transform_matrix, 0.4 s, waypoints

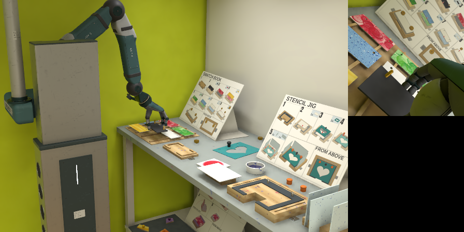R 69 -472 58, 0 -1 -100, -1 -100 1, 54, tips 15 12 124, 21 81 125, 4 81 126. Base. Camera -1729 460 683, 83 -48 -27, -50 -87 0
matrix: 1.000 -0.010 -0.001 0.069 -0.010 -1.000 -0.009 -0.472 -0.001 0.009 -1.000 0.058; gripper: 0.054; thumb: 0.015 0.012 0.124; index: 0.021 0.081 0.125; middle: 0.004 0.081 0.126
base: 0.000 0.000 0.000

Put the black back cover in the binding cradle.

matrix: 1.000 -0.010 -0.002 0.069 -0.010 -1.000 -0.008 -0.475 -0.002 0.008 -1.000 0.063; gripper: 0.040; thumb: 0.015 0.018 0.124; index: 0.021 0.078 0.125; middle: 0.004 0.078 0.125
